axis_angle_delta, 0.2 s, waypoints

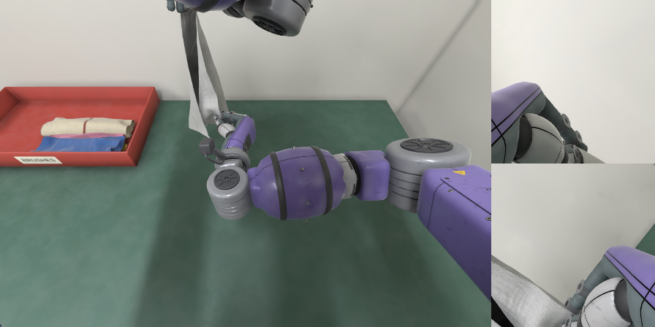R 527 61 203, 77 59 -24, 62 -79 4, 0, tips 14 41 125, 22 50 126, 3 47 124, -12 47 122. L 577 102 412, 45 57 -69, -59 -39 -71, 0, tips 15 -48 123, 22 -54 127, 5 -45 124, -13 -47 121. Base. Head 0 54. Camera 140 0 549, 59 0 -81, 0 -100 0

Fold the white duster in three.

right position: -0.3 -1.6 0.3; rotation: 0.05 -0.59 0.81 9.3; gripper: 0.0; thumb: 0.7 4.1 -2.3; index: -0.3 -2.5 -1.3; middle: 0.2 -0.8 -0.5
left position: -0.3 -0.1 -0.1; rotation: -0.20 0.78 -0.59 2.5; thumb: 0.5 -3.3 -2.1; index: -0.4 2.6 -1.3; middle: 0.1 0.9 -0.6; ring: 0.0 -0.1 0.0
base: 0.0 0.0 0.0
head: -0.1 0.0
